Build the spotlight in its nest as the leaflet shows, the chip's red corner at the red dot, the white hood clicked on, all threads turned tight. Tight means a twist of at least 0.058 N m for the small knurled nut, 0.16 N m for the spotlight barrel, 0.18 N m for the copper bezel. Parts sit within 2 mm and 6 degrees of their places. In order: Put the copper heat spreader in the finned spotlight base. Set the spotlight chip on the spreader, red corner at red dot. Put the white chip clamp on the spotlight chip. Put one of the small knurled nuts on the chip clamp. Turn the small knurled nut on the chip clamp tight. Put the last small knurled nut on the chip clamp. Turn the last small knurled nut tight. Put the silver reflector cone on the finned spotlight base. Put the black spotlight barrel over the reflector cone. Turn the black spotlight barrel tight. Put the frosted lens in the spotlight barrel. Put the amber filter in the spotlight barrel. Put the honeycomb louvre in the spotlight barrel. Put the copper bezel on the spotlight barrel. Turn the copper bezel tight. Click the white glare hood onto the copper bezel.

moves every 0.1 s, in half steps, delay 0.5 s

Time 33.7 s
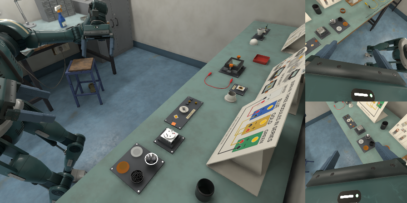C541 R429580339569563536550494414110e363593268 L439588425499566425400504504110e392595506

hold
R500506500 L500506500
R500520500e498518500 L500520500e500518500
R500536500e500536500 L500536500e500536500
R500546500e498544500 L500546500e500544500
R500548500e494542499 L500548500e498544502
R500544500e496540500 L500544500e498542502
R500534500e504538500 L500534500e502538498
R500518500e512530503 L500518500e504526497
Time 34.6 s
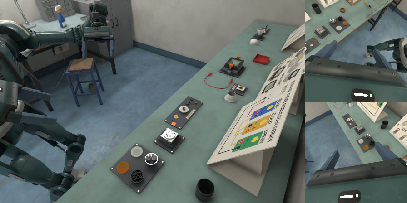C541 R429583339569563536550494414110e362595268 L439591425499566425400504504110e391596506

hold
hold
hold
hold
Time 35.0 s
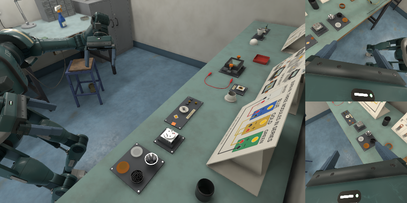C541 R429594339569563536550494414110e362604268 L439601425499566425400504504110e391606506

hold
B501501499
B503503496
B507507492
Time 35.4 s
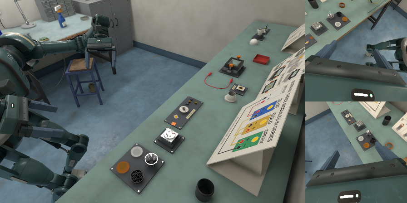C541 R429595339569563536550494414110e363608268 L439602425499566425400504504110e392609506

B511511489
L502502502 B514514485
B517517482
B520520478
B523523475
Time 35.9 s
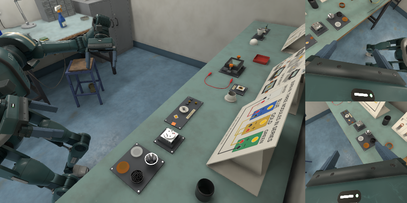C541 R429595339569563535550494413110e363608269 L440602425499566425400504505110e393609506

B526526472
B529528469
B531530467
B532531465
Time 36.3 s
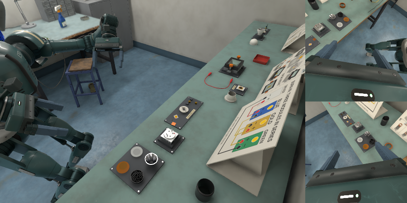C541 R433595340571563532545494411110e363608273 L448602426495566425401504510110e403609509

B534533463
B536535461
B537536460
B538536460
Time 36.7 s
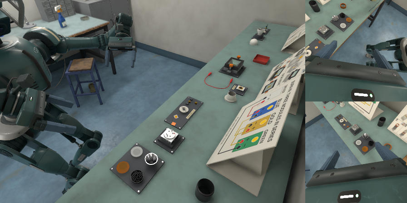C541 R439595343573563526537494407110e364608282 L462602427488566426402504519110e423609513

B539537459
B539537459
B538537459
B537536460
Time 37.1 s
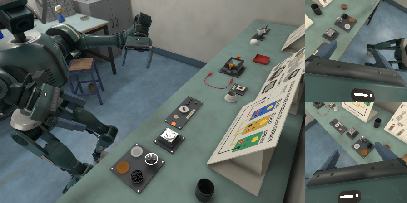C541 R448595345576563517526494404110e365608293 L480602426480566428405504530110e451609516

B537535460
B536534462
B534533463
B532531465
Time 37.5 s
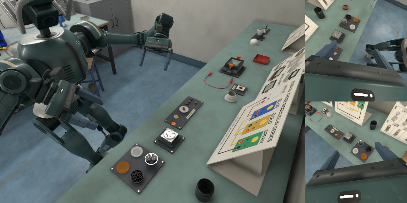C541 R457595346577563507514494401110e369608305 L499602422471566431409504542110e482609515

B530529468
B528527470
B525525473
B522523476
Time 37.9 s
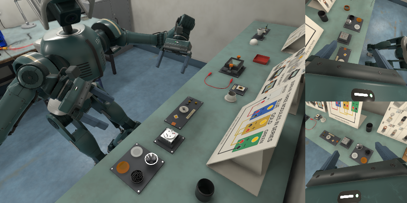C541 R466595346577563498502494400110e374608316 L517602417463566435415504553110e511609511

B519519479
B517516482
B513513486
B509510489
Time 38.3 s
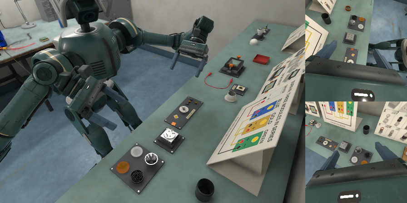C541 R473595345577563490492494400110e378608324 L531602410456566439421504561110e535609505

B506506493
hold
hold
hold
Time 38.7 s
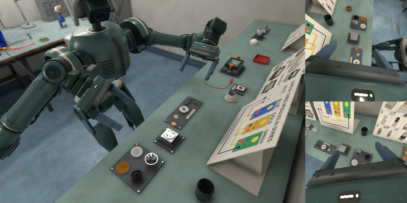C541 R478595344576563486486494401110e382608330 L539602406453566442424504565110e551609499

hold
hold
L494516497502498498460
L484536496507496495460
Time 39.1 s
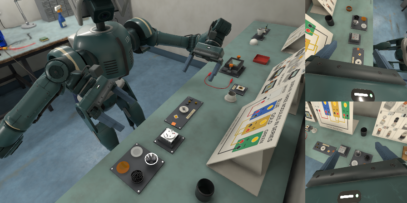C541 R479595344576563484484494401110e383608331 L541602404452566442426504567110e556609497

L475560493509496493460
L465576488511494491460
L459584487515492490460
L457586487517492490460
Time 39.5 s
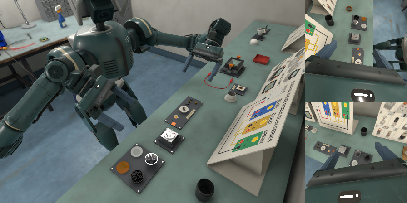C541 R479595344576563484484494401110e383608331 L541603404452566442425504566110e556610497

L459588487517492490460
L461590489515492490461
L465590492515490490500
L471590492517490490500
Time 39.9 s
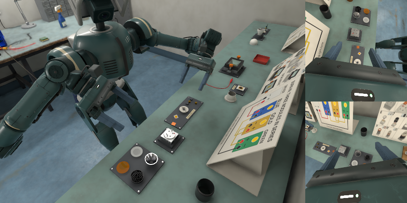C541 R479595344576563484484494401110e383608331 L535617402459573446423503563078e555613498

L480582496517492492500
L490568499513494492500
L498550502511494493500
L500532502509494495500
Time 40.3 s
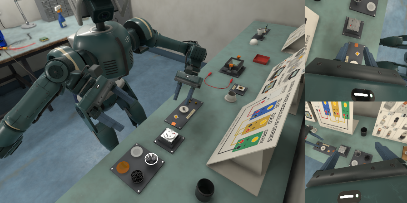C541 R479595344576563484484494401110e383608331 L526637400468583454419502559042e553618496

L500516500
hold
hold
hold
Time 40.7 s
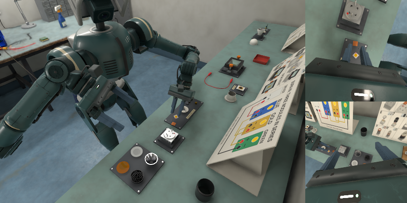C541 R479595344576563484484494401110e383608331 L522653399476589462416500554025e551623492

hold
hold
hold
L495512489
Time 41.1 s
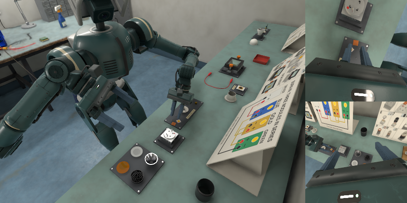C541 R479595344576563484484494401110e383608331 L522657399478591464415500552025e551624491

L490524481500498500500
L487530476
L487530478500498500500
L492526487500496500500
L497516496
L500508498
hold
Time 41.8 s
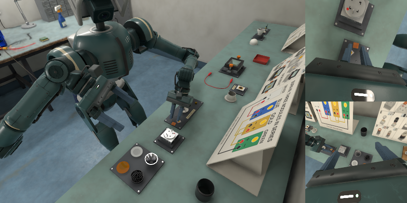C541 R479595344576563484484494401110e383608331 L521660396478591464414500552025e550626489

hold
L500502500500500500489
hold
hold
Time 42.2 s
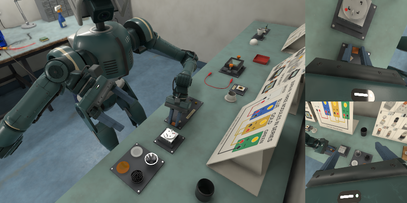C541 R479595344576563484484494401110e383608331 L519665394479591464413500550025e549628486

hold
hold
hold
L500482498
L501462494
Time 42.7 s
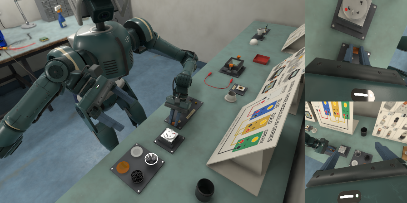C541 R479595344576563484484494401110e383608331 L519665394479591464413500550018e549628486

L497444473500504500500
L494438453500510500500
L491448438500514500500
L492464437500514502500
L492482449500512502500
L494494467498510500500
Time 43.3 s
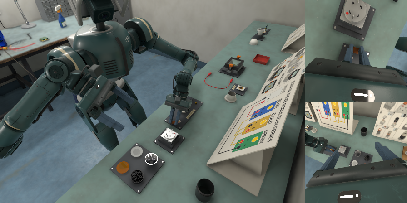C541 R479595344576563484484494401110e383608331 L520661393479591463413500550018e549627485

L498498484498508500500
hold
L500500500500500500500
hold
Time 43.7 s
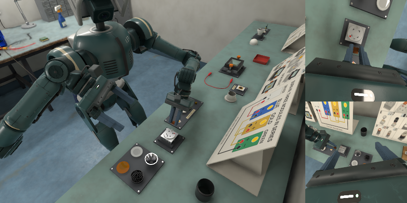C541 R479595344576563484484494401110e383608331 L518650381475591466418499558018e549621470

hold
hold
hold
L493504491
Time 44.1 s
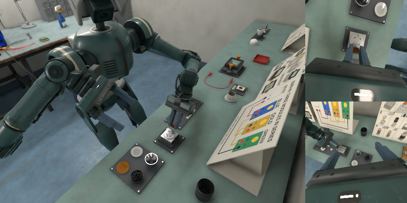C541 R479595344576563484484494401110e383608331 L517649376473590467422500562018e548620466

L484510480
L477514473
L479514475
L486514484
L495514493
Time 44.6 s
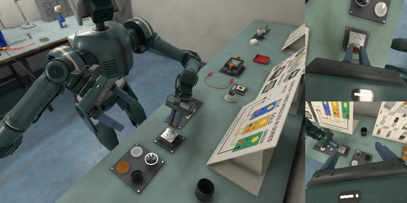C541 R479595344576563484484494401110e383608331 L517649376473590467422500562018e548620466

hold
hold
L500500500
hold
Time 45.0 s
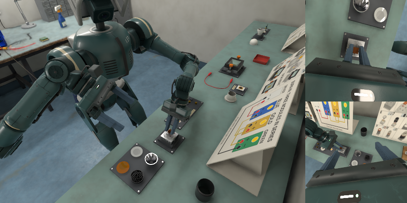C541 R479595344576563484484494401110e383608331 L513652371473591467422500562018e545621461

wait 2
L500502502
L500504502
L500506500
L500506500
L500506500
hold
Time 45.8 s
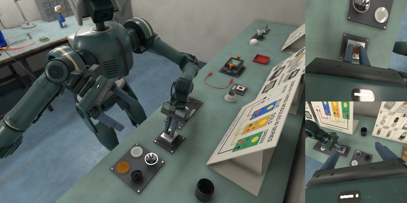C541 R479595344576563484484494401110e383608331 L512653371473591467422500562018e544621461

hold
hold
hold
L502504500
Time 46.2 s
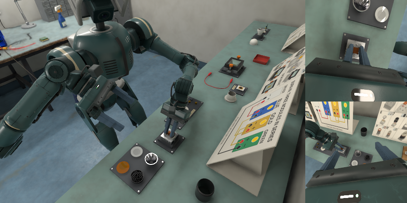C541 R479595344576563484484494401110e383608331 L512654371473590467422500562018e544622461

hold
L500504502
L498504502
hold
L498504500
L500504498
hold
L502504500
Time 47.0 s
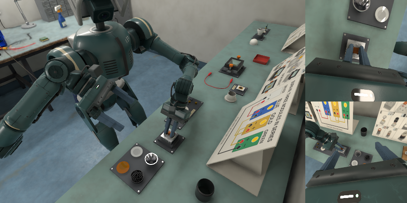C541 R479595344576563484484494401110e383608331 L512654371473590466422500562018e544622461

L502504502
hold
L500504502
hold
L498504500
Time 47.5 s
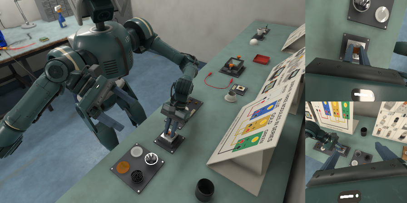C541 R479595344576563484484494401110e383608331 L512654371473590467422500562018e544622461

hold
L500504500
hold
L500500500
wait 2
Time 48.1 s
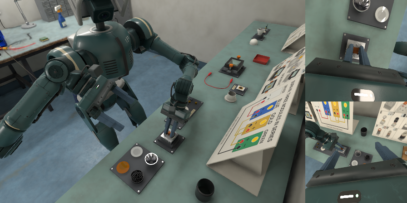C541 R479595344576563484484494401110e383608331 L512654371473590466422500562018e544622461

hold
L500500500500500500510
L500500500500500500507
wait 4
L501482504
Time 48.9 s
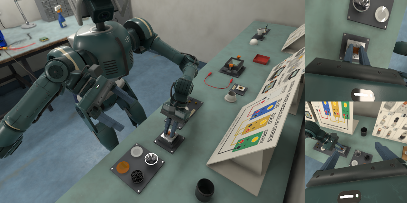C541 R479595344576563484484494401110e383608331 L512654371473591467422500562022e544622461

L504462513500498498500
L514450530500490498500
R502502502500500500460 L524450549500480500500
R508512513501504506460 L531456562502470500500
R517524528503508512460 L534464569502464498500
R529540546504512517460 L536470571502462498500
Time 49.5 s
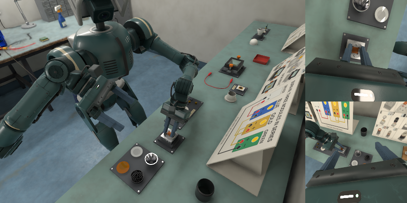C541 R479595344576563484484494401110e383608331 L512653371473591467422500562025e545621461

R539550561505514523460 L535474573502462500500
R544552570507518527460e637486485 L535478573504464500500
R543552574508520529460e628460494 L537482575504464500500
R543552576510522530461e621448503 L537482575502462500500
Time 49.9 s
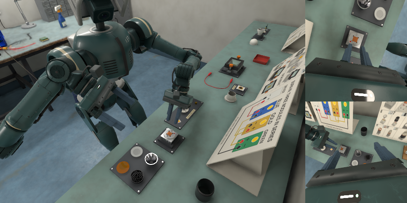C541 R480596345574565484483495402099e386608331 L517642381479591464413500550025e550617469

R543550578513524528500e615444514 L535484575502462500500
R543550578513526524500e608446525 L537486577504462500500
R545550576513528522500e601446533 L537486577504462500500
R545550576512530518500e592448540 L537488577504462500500
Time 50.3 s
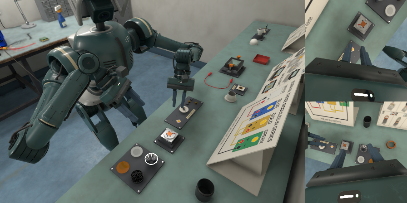C541 R488606357561576480473496404063e410608327 L525636397491591461403500523025e554615484

R545548576511532511500e587448549 L537490577502462500500
R547550574505534505500e582452554 L535490579502464500500
R548554570502536498500e582472567 L535492579504464500500
R548556568495534491500e580480572 L537492577504462500500
